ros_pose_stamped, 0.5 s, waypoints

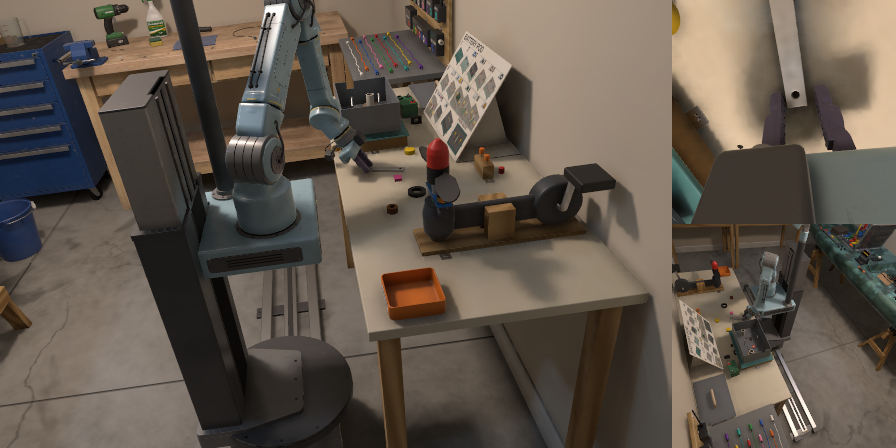R 349 256 836, 56 -19 -81, -32 -95 0, 29. Base. Camera 214 -1201 1539, 1 85 -52, 99 -8 -11
pose: {position: {x: 0.3488, y: 0.2559, z: 0.8359}, orientation: {x: 0.938, y: -0.157, z: 0.306, w: 0.049}}
gripper: {position: 0.0288}
base: {forward: 0.0000, left: 0.0000, turn_left: 0.000}

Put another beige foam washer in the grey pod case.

pose: {position: {x: 0.3486, y: 0.2558, z: 0.8360}, orientation: {x: 0.937, y: -0.163, z: 0.305, w: 0.052}}
gripper: {position: 0.0000}
base: {forward: 0.0000, left: 0.0005, turn_left: 0.000}
